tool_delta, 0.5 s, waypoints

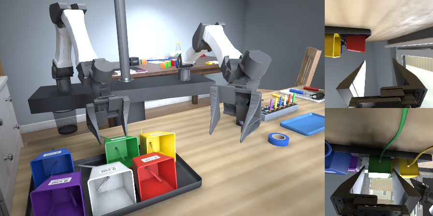R -155 300 584, 37 52 -77, 90 0 44, 75. L 153 249 490, -56 31 -77, 81 0 -58, 75. Camera 364, -1 34 94, 100 3 0

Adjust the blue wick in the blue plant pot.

R493437434509504505500 L500500501
